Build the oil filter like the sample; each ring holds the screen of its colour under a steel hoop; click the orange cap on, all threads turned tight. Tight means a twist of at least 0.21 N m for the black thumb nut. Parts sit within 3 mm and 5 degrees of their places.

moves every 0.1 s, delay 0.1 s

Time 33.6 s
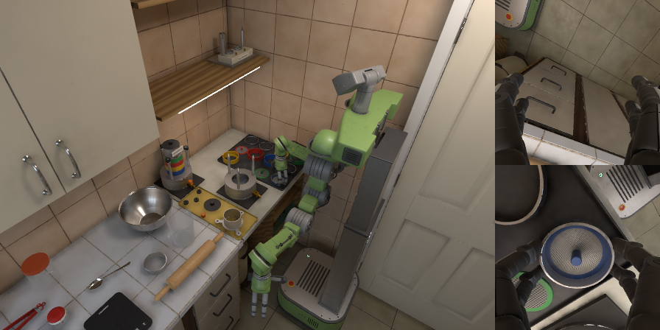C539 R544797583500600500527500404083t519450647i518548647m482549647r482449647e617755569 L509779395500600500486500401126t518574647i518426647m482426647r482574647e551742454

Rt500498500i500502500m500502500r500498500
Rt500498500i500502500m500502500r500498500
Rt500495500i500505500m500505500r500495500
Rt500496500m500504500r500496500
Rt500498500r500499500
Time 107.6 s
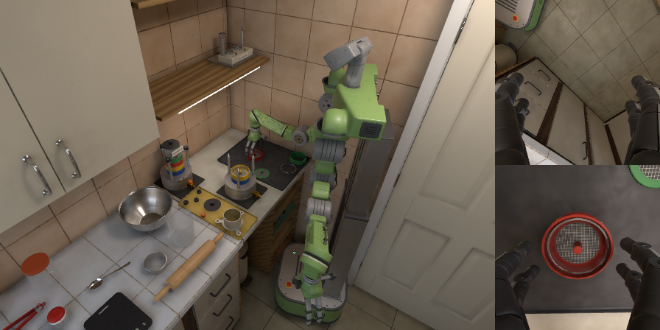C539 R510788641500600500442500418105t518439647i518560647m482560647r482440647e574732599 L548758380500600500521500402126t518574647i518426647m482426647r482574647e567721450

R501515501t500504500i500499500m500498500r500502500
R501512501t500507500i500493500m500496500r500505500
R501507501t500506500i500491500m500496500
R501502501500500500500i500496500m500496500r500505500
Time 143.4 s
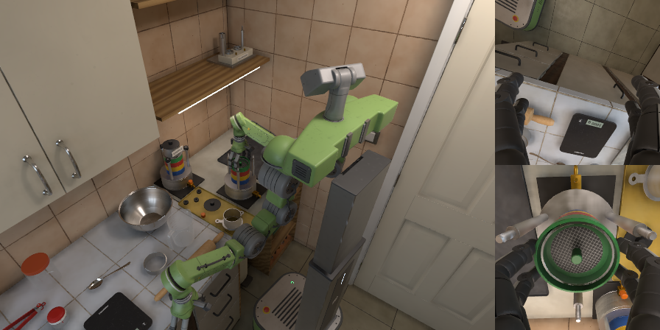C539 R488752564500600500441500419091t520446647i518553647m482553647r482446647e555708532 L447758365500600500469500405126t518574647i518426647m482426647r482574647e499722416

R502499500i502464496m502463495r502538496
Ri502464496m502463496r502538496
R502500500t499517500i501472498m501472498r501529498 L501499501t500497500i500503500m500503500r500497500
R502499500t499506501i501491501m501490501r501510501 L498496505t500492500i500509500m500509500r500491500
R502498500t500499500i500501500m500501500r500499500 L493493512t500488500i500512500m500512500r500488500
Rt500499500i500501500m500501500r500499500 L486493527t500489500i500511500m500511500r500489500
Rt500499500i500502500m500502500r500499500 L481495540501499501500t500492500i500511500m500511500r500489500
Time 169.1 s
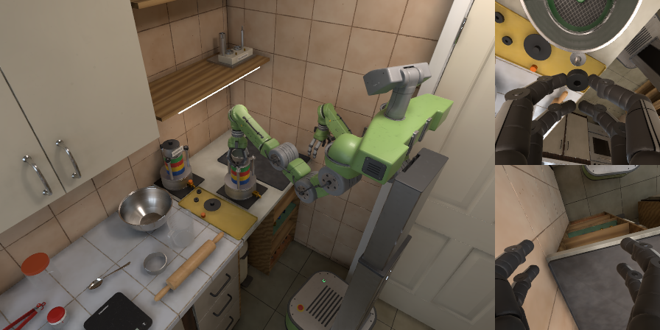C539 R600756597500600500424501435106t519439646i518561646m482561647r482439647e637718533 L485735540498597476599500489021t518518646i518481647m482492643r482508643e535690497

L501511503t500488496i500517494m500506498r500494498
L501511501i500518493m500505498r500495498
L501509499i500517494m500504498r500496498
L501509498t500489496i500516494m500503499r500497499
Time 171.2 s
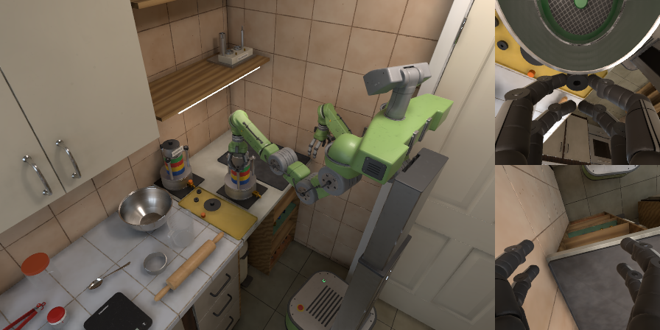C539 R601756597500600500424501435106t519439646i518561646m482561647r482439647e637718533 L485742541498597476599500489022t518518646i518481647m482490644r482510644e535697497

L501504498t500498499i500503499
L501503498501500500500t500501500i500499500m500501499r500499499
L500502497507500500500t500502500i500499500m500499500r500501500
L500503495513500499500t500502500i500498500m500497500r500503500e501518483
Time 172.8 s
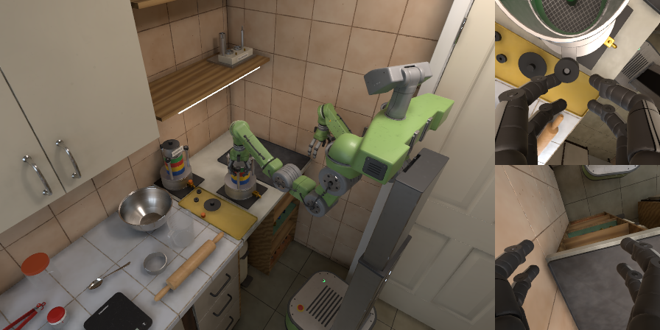C539 R600756597500600501424501435106t519439646i518561646m482561647r482439647e637718533 L488745538499600500599501490034t518522647i518471648m482478647r482522646e539709486

L507500516500501499500i500507498
L508500514t500501500i500510498
L492499509i500512498
L476498504i500512498
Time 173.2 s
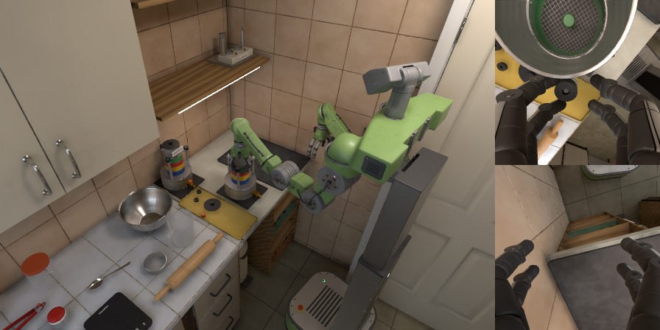C539 R600756597500600500424501435106t519439646i518561646m482561647r482439647e637718533 L488746545500600500599500489031t518523647i518476647m482477647r482522646e537708490

L478497496i500505499
L491499489i500499500
L498500485i500496501
L498500483t499497499
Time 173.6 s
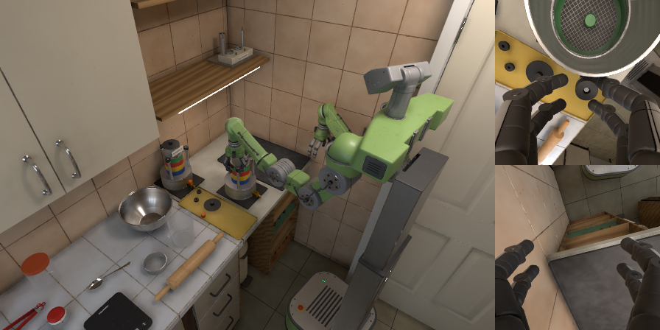C539 R601756597500600500424500435106t519439646i518561646m482561647r482439647e637718533 L483745543500600500599500488032t519527647i518479646m482477647r482522646e534707490

L494500483t499495499
L493500485t499493499
L509500488t499492498
L525500492t500491498
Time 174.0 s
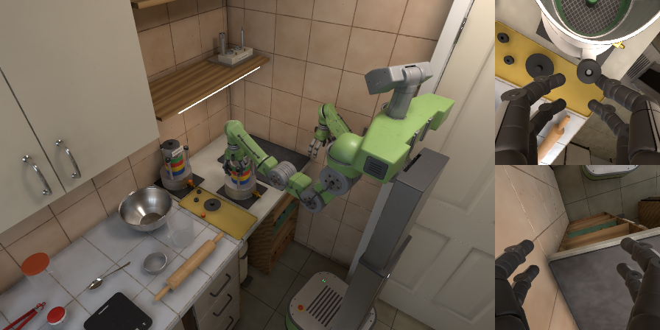C539 R601756597500600500424500435106t519439646i518561646m482561647r482439647e637718533 L483745537500600500599500489030t518524647i518477647m482477647r482522646e535708486

L523500501t500497499
L511498509t500501500
L504498513t500503501
L504499515i500504499
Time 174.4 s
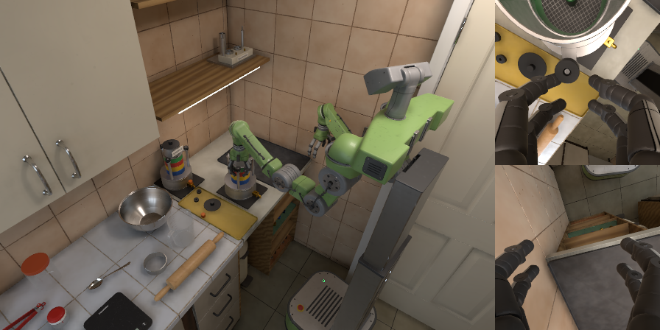C539 R600756597500600500424501435106t519439646i518561646m482561647r482439647e637718533 L488745538500600500599500489033t518521646i518472648m482477647r482522646e539709486

L507499515i500508498
L508499513i500510498
L492499509i500512497
L476498504i500512497
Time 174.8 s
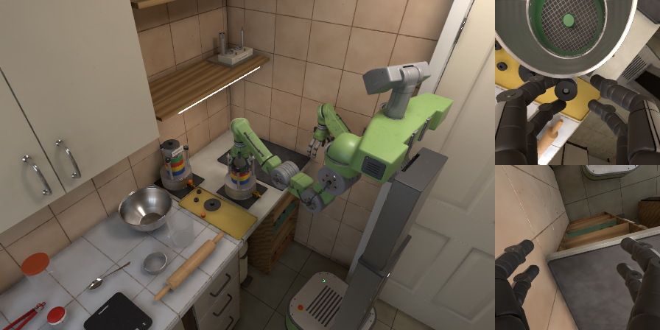C539 R600756597500600500424501435106t519439646i518561646m482561647r482439647e637718533 L488745545500600500599500489031t518523647i518476647m482477647r482522646e537708490

L478498496i500505499
L491499489i500498501
L498500485i500496501
L498500483t500497499
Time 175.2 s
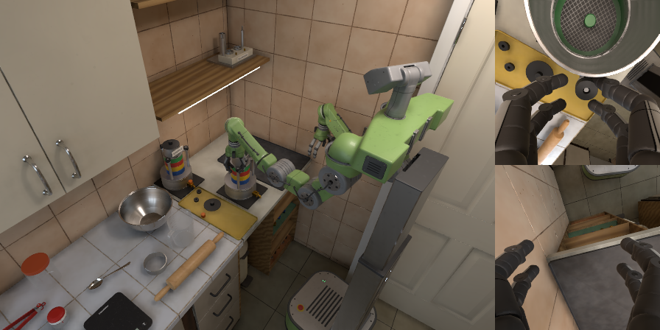C539 R601756598500600500424500435106t519439646i518561646m482561647r482439647e637718533 L483745543501600500599499488032t519527648i518479646m482477647r482522646e534708490

L494500483
L493500484t500493498
L508500488t499492498
L525500493t499491498
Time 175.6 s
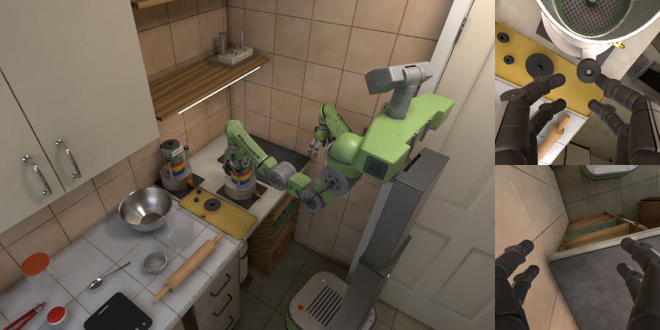C539 R601756597500600500424500435106t519439646i518561646m482561647r482439647e637718533 L483745537500600500599500488030t519524646i518477646m482477647r482522646e535709486

L523500501t500497499
L512499508t500501501
Re499501501 L504498512t500503501i500501500e498494509
L504499515
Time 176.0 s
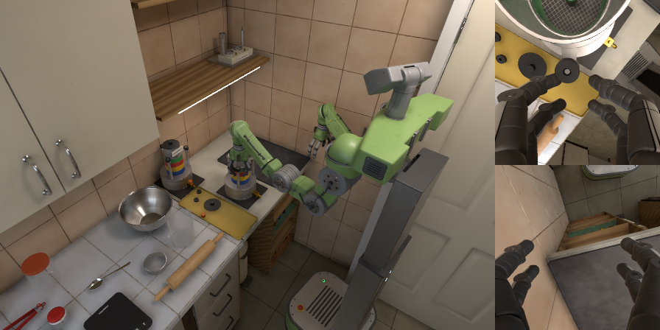C539 R600756597500600500424501435106t519439646i518561646m482561647r482439647e637718533 L488745538500600500599500489033t518521646i518472647m482477647r482522646e539710486

L507500515i500507499
L508500513i500510498
L493499509i500512498
L476498505i500512498
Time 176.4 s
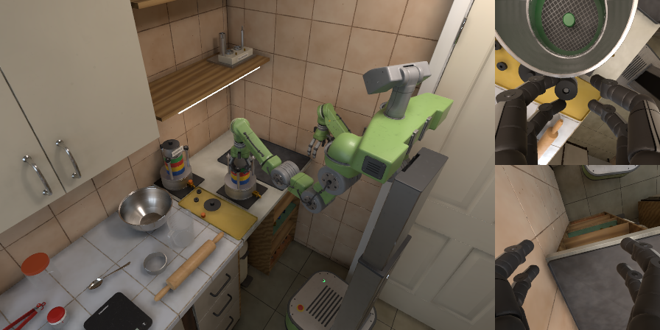C539 R600756597501600500424501435106t519439646i518561646m482561647r482439647e637718533 L489745544500600500599500489035t518523647i518472647m482477647r482522646e538708489

L478498496i500506499
L491499489i500499500
L498500485i500496501
L498500483
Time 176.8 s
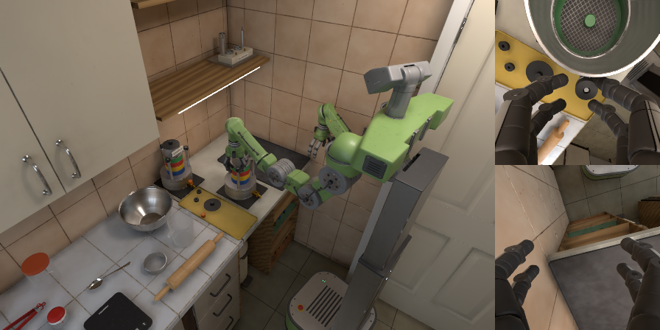C539 R601756598500600500424500435106t519439646i518561646m482561647r482439647e637718533 L483745543501600500599500488030t519526647i518480646m482477647r482522646e534707491

L494500483t500495499
L490500484t500493499i500499500
L491500490t500492498
Lt500491498
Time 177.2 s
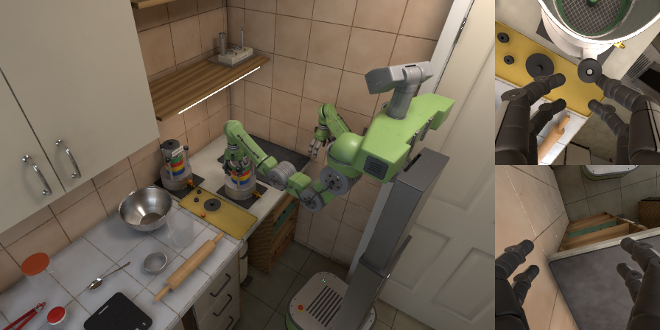C539 R601756597500600500424500435106t519439646i518561646m482561647r482439647e637718534 L481745537500600500599500488033t519527648i518477647m482477647r482522646e533708487

Lt500491498
Lt500492498
L501499500t500493498
L504499499
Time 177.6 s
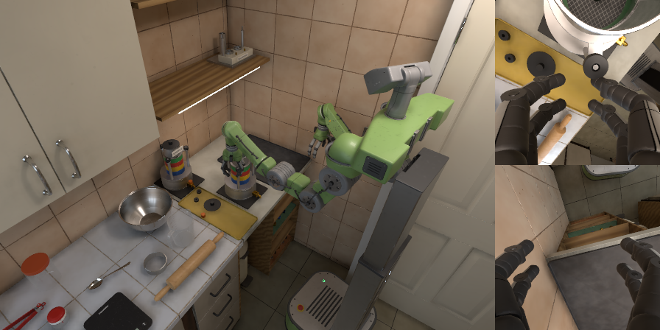C539 R600756597500600500424501435106t519439646i518561646m482561647r482439647e637718533 L480745537500600500599500488029t518523647i518477647m482477647r482522646e533708487

L518499498
L530499498t501496499
L525498502
L511498508t500504501
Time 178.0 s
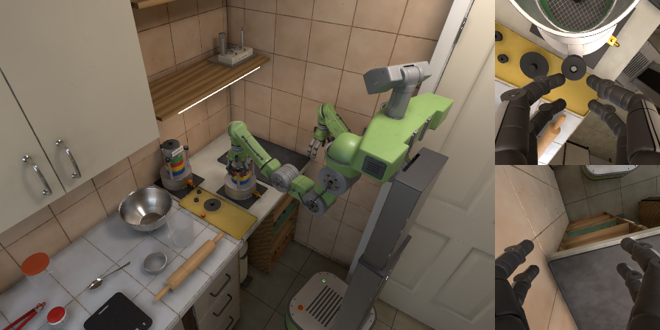C539 R600756597501600500424501435106t519439646i518561646m482561647r482439647e637718533 L488745537499600500599501489027t519518645i518475647m482477647r482522646e539710485

L503499512t500505501
L503500515i500506499
L507500515i500508498
L508499514i500510498
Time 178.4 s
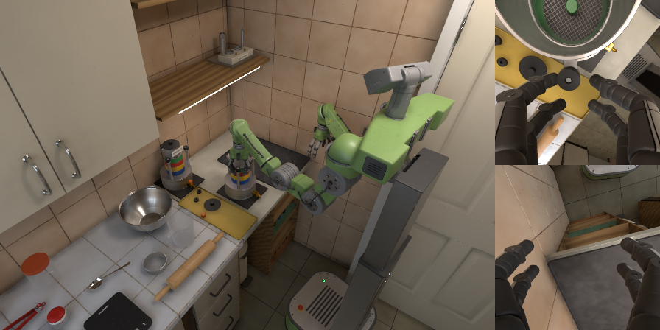C539 R600756597501600500424501435106t519439646i518561646m482561647r482439647e637718533 L488745541500600500599500489036t518522646i518470648m482477647r482522646e538709488

L493499509i500511497
L477498504i500512497
L479498496i500505499
L491499489i500498501
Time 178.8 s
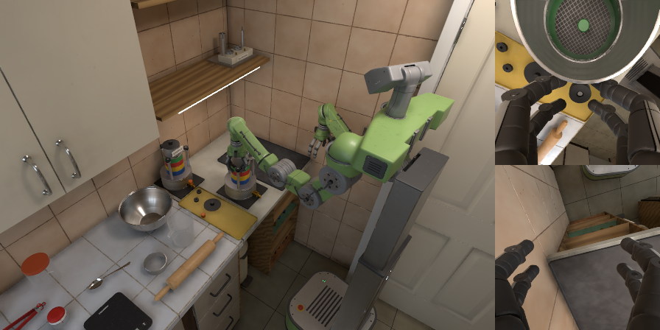C539 R601756597500600500424500435106t519439646i518561646m482561647r482439647e637718533 L483745545500600500599500489026t519523646i518481645m482477647r482522646e533707492

L498500485i500496501
L497500483t499498500i500496501
L494500483
L494501484t499493499
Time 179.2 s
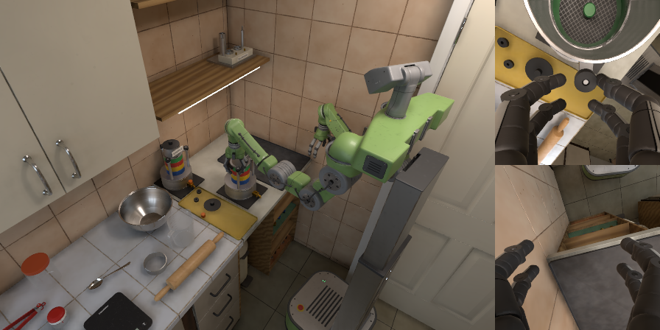C539 R601756597500600500424500435106t519439646i518561646m482561647r482439647e637718533 L483745540500600500599500488035t519528648i518478646m482477647r482522646e534708489

L509500488t499492499
L525500492t500492498
L523499501t500497499
L511498508t500501500
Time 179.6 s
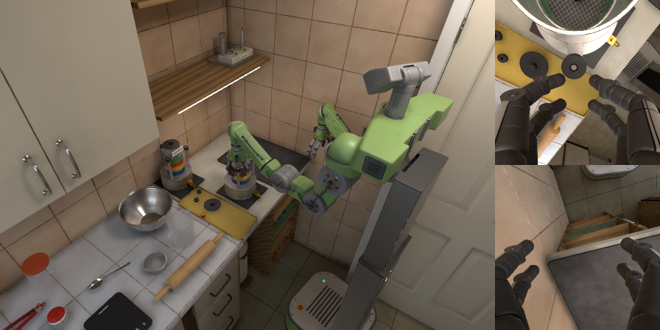C539 R600756597501600500424501435106t519439646i518561646m482561647r482439647e637718533 L488745537500600500599500489028t518520646i518476647m482477647r482522646e539710485

L504498513
L504499515t500502501i500504499
L507500515i500508499
L508499513i500510498
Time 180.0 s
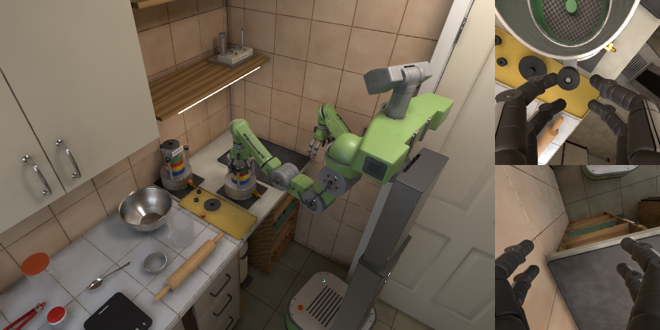C539 R600756597501600500424501435106t519439646i518561646m482561647r482439647e637718533 L488745542500600500599500489037t518523647i518470648m482477647r482522646e538709489

L493499509i500512498e491494510
L476498505i500512497e481490510
L478498496i500506499
L491499489i500499500
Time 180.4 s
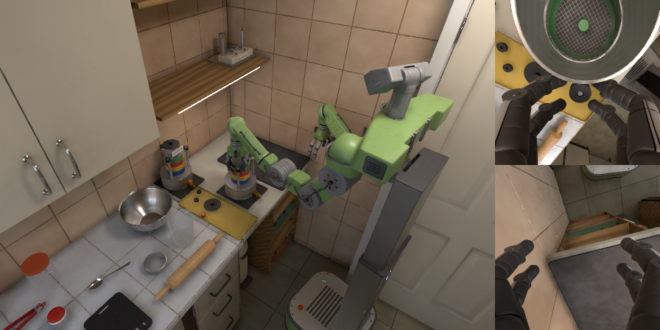C539 R601756597500600500424500435106t519439646i518561646m482561647r482439647e637718533 L483745545500600500599500489026t518523647i518481646m482477647r482522646e535707492

L498500485i500496501
L498500483t500497499
L494500482
L493500484t499493498
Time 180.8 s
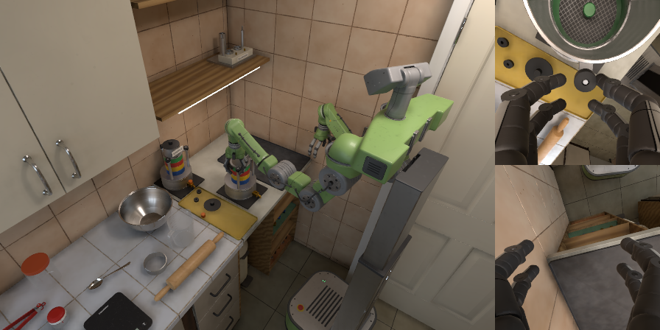C539 R601756597500600500424500435106t519439646i518561646m482561647r482439647e637718533 L483745540500600500599500488034t519528648i518478646m482477647r482522646e534708489

L508500488
L525500493t499492497
L523500501t500497499e515501497
L511499508t500501500e504496505
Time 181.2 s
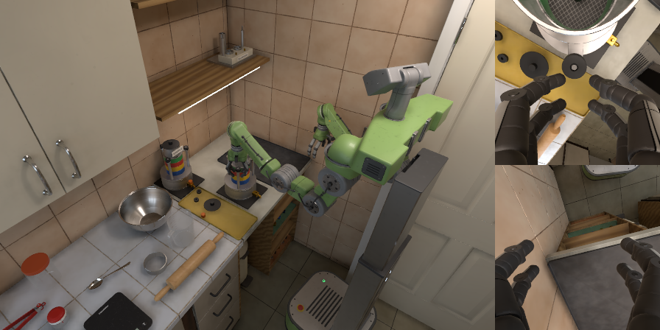C539 R600756597501600500424501435106t519439646i518561646m482561647r482439647e637718534 L488745537500600500599500489028t518520645i518476647m482477647r482522646e539709485

L504499513e498495510
L504499515t500502501e497496510
L508500515i500507499
L508500513i500510498
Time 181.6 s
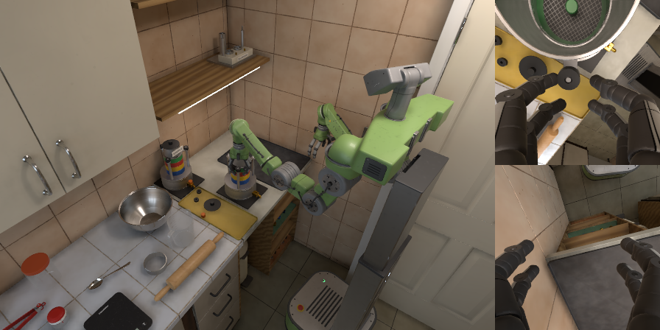C539 R600756597501600500424501435106t519439646i518561646m482561647r482439647e637718534 L488745541500600500599500489037t518522646i518470648m482477647r482522646e538708487

L492499510i500512498
L476499504i500512497
L479498496i500505499
L491499489i500498500
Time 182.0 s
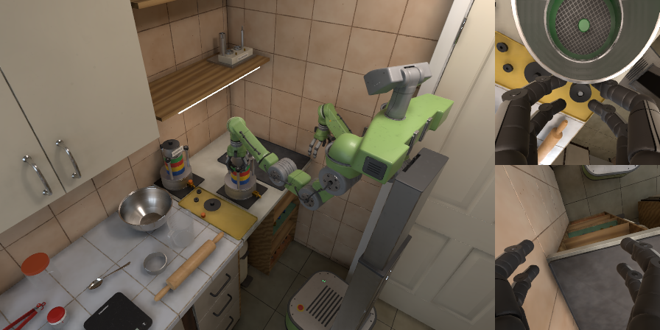C539 R601756597500600500424500435106t519439646i518561646m482561647r482439647e637718533 L483745545500600500599499489027t518524647i518481645m482477647r482522646e534706491

L498500485t500499500i500496501
L498500483
L493500482t500495499
L493500484t499494498
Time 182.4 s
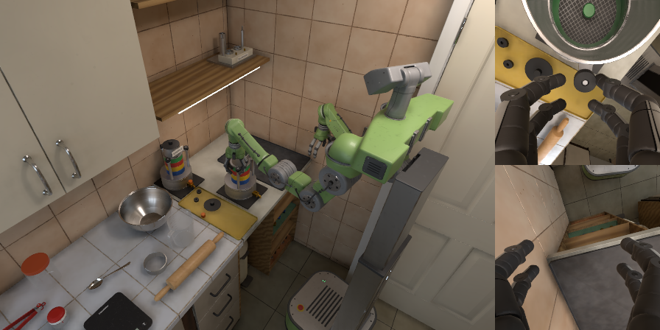C539 R601756598500600500424500435106t519439646i518561646m482561647r482439647e637718533 L483745541500600500599500489034t519528648i518478646m482477647r482522646e534707489

L508500487t499491498
L525500492t500491498
L523500501t500498500
L511499509t500502500
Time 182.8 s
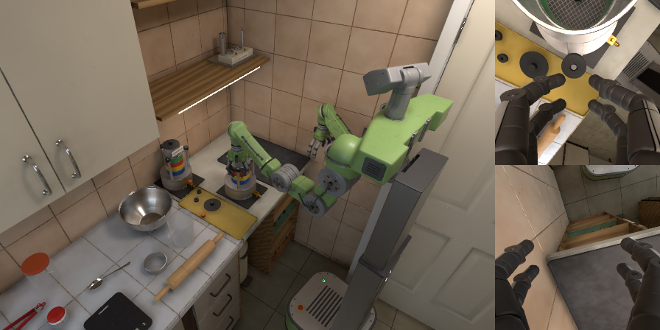C539 R600756597501600500424501435106t519439646i518561646m482561647r482439647e637718534 L487745536500600500599500489027t518520646i518477646m482478647r482522646e538709485

L504498513t500503501
L504499515
L507499517i500506499
L509499516i500509499
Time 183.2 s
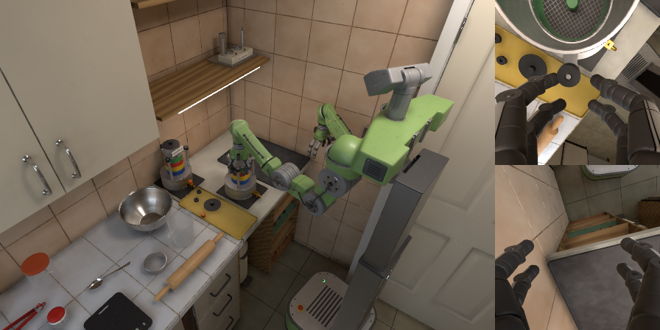C539 R600756596501600501424501435106t519439646i518561646m482561647r482439647e637718534 L488745540500600500599500490038t518523647i518469648m482477647r482522646e538708487

L500499509i500511498
L490499502i500513498
L489498497
Li500499500
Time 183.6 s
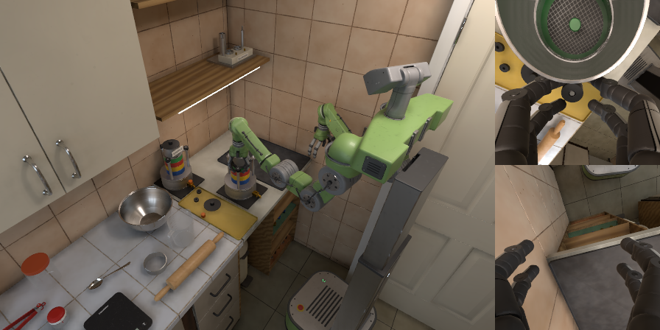C539 R601756597500600500424500435106t519439646i518561646m482561647r482439647e637718533 L486745544500600500599500489026t518523647i518481646m482477647r482522646e536707490

hold
hold
Li500498500
hold
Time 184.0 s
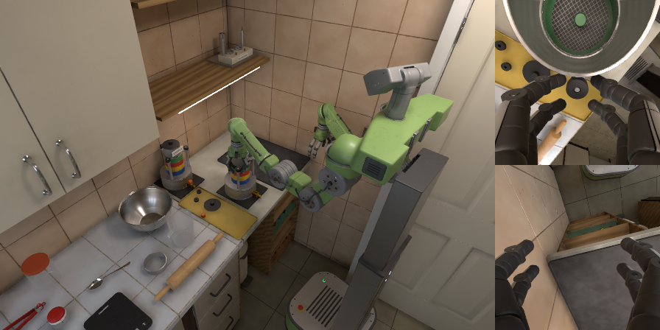C539 R600756597500600500424501435106t519439646i518561646m482561647r482439647e637718534 L486745544500600500599500489029t518523647i518478646m482477647r482522646e536708490

L502499500
L502499500
L501499500
hold
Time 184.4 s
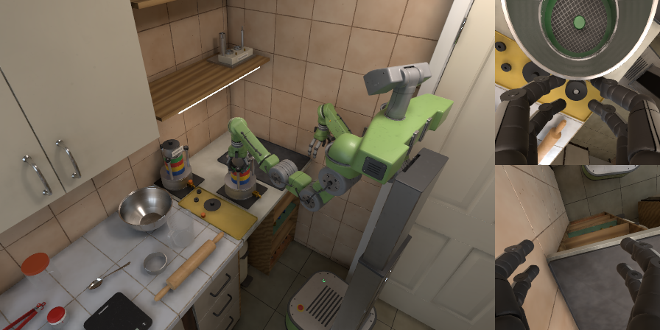C539 R601756597500600500424500435106t519439646i518561646m482561647r482439647e637718533 L486745544500600500599500489030t518523647i518477646m482477647r482522646e536708491

hold
hold
L493499501
L487498502
L490498497
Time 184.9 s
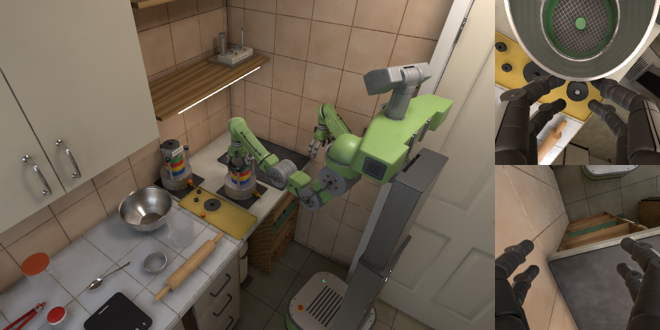C539 R601756597500600500424501435106t519439646i518561646m482561647r482439647e637718533 L484745545500600500599500489030t518523647i518477646m482477647r482522646e533707492

L497499490
L500500485
L498500483t499497499
L494500482t499495498
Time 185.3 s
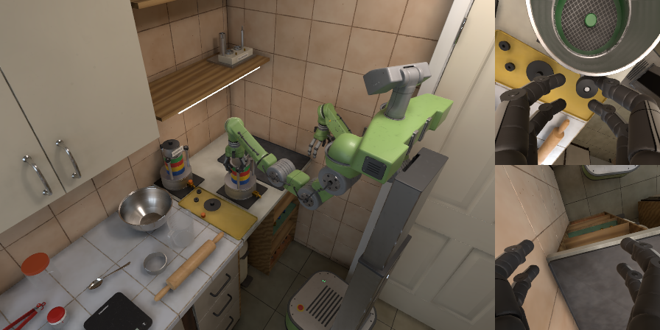C539 R601756598500600500424500435106t519439646i518561646m482561647r482439647e637718533 L483745543500600500599500488033t519526648i518477646m482477647r482522646e534707490

L493500482
L508499485t499490498
L524500491t499489497
L523500501t500496499
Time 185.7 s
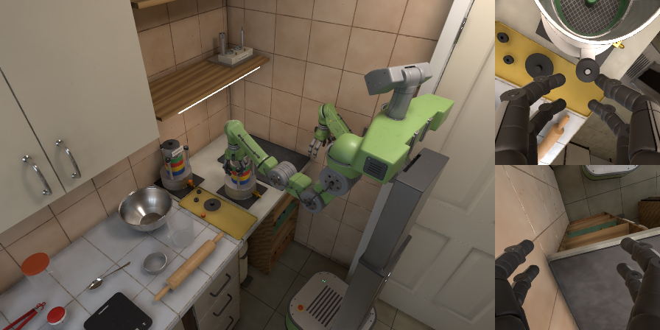C539 R601756597500600500424500435106t519439646i518561646m482561647r482439647e637718533 L483745537500600500599500489031t518524647i518477646m482477647r482522646e535708486

L511499509t500502501
L504499513
L504499515e498496511
L508499516i500506499e501497510
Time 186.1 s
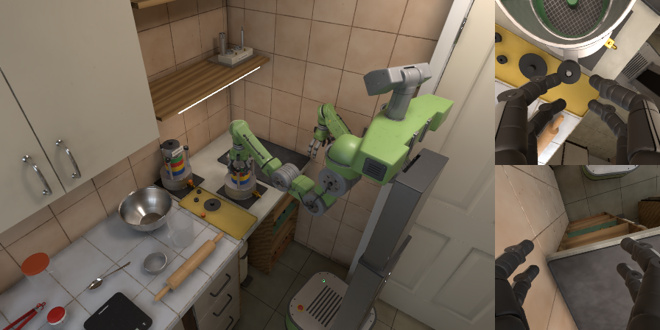C539 R600756597501600500424501435106t519439646i518561646m482561647r482439647e637718534 L488745539500600500599500489035t518522647i518471648m482477647r482522646e538708488

L509500513500500500500t500503500i500507499m500497500r500503500e502498507
L501500505500497500500i500508498
L490499496500493500500i500507498m500498500
L489499490501487500500
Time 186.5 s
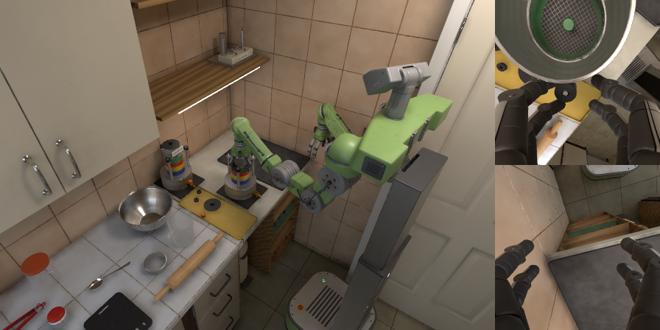C539 R600756597500600500424500435106t519439646i518561646m482561647r482439647e637718533 L489745544500600499600500491033t518524647i518475647m482476647r482524646e538708490

L495499488501484500500t500497500i500501500m500503500r500497500
L500500491500489500500t500491500i500499501m500509500r500492500
L501500496t500488500i500498501m500512500r500488500
L502500499500499500500t500497499i500504500m500505499r500496499
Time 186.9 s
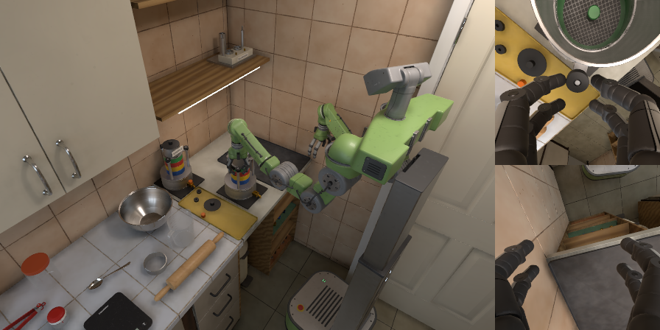C539 R600756597500600500424501435106t519439646i518561646m482561647r482439647e637718533 L486745541500600500600500509027t518520647i518477646m482480647r482521647e536709488

L501500499t500489495i500519494m500514493r500486494
Lt500480489i500533485m500526485r500474486
Lt500476488i500536482m500528483r500471484
Lt500480490i500530485m500515491r500484491
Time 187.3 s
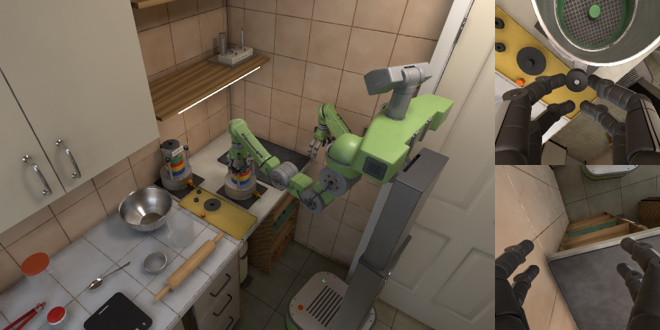C539 R601756597500600500424500435106t519439646i518561646m482561647r482439647e637718534 L486745541500600500600500510021t518518646i518481646m482495641r482506641e536709488

R501499498 Lt501477488i500533483m500518490r500482490
Lt501474487i500536480m500521488r500479487
L500499498500501500500t501473486i500538478m500522486r500477486
L499499498500508500500t500473486
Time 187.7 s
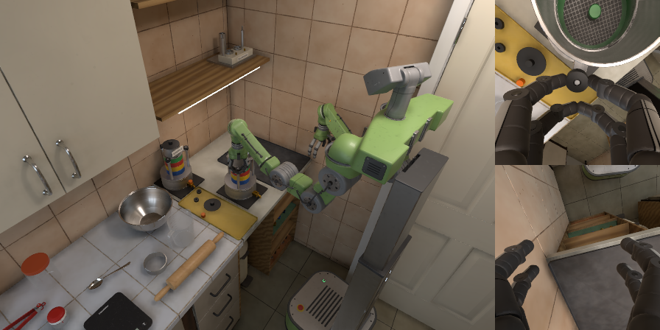C539 R601756597500600500424500435106t519439646i518561646m482561647r482439647e637718533 L486745541500600500600500509021t519518646i518481646m482496640r482506641e536709488

L498499498500515500500m500522486
L497499499500519500500
L497499499500520500500
L497499499501520500500
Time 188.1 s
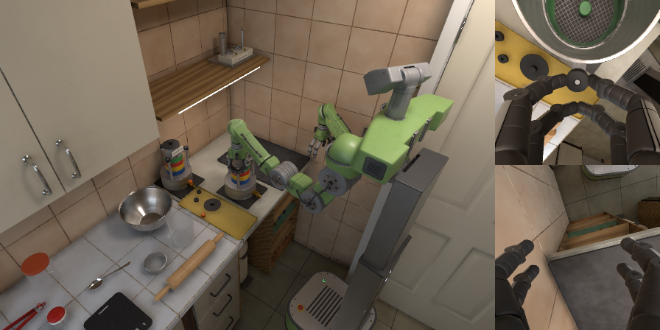C539 R601756597500600500424501435106t519439646i518561646m482561647r482439647e637718533 L485746541500600499599500488020t519517645i518482645m482496640r482505641e536708488

L498499500501518500500
L499499500500512501500
hold
L500499499500501500500
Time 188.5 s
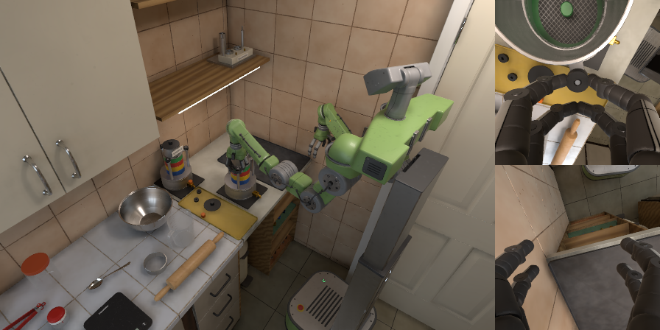C539 R601756597500600500424501435106t519439646i518561646m482561647r482439647e637718533 L484746541500600500594500467019t519517645i518482645m482496640r482505641e536707488

hold
hold
L499499499500510500500
L498499500500519500500
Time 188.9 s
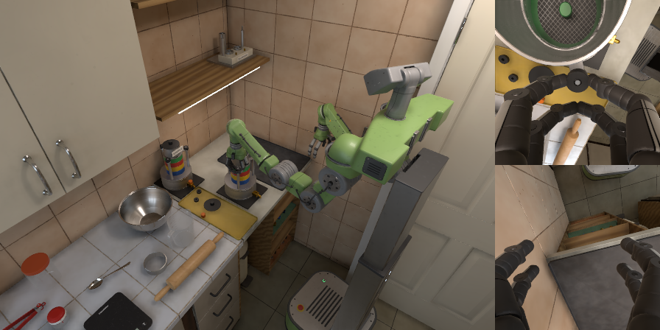C539 R601756597500600500424501435106t519439646i518561646m482561647r482439647e637718533 L484746541500600500594500466019t519517645i518482645m482496640r482505641e535707489

L497499501500523500500
L497498501501524500500i501537479
Re499501501 L497499501501524500500i501537479e498492501
L498499501500522500500t499480491i501529486m500517490r500483490
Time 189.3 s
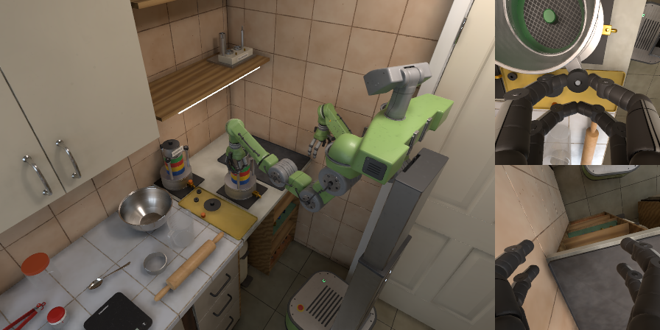C539 R601756597500600500424501435106t519439646i518561646m482561647r482439647e637718533 L483746542500600500581500441019t520517645i518482645m482496640r482505641e535705489

L499498500500514500500t499493497i500510496m500506497r500494497
L500498500t500501500i500499500m500499500r500501500
hold
Lt500501500i500498500m500499500r500501500
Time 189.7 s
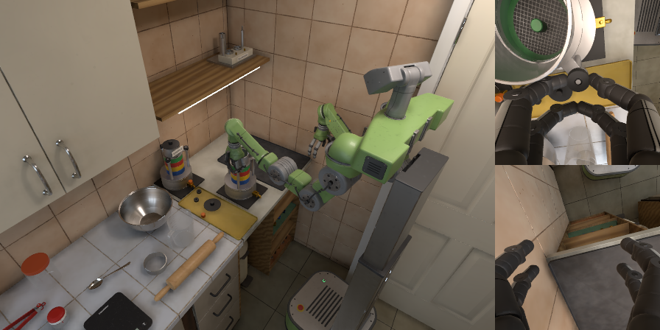C539 R601756597500600500424501435106t519439646i518561646m482561647r482439647e637718534 L482745542500600500567500426022t520519646i518481645m482494641r482507641e535703489

Lt499501500i500498500m500498500r500501500
Lt499504500i500496500m500493501r500507501
Lt499505500i500495500m500488503r500512503
Li500497501m500487505r500513504
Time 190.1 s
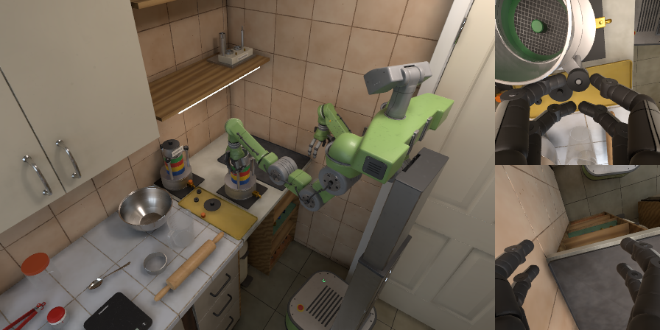C539 R601756597500600500424501435106t519439646i518561646m482561647r482439647e637718533 L482745542500600500567500426029t519523646i518478646m482490642r482511642e535703489

Lt499501501m500489504r500510504
Lm500493502r500507502
Lm500496501r500504501
Lm500497501
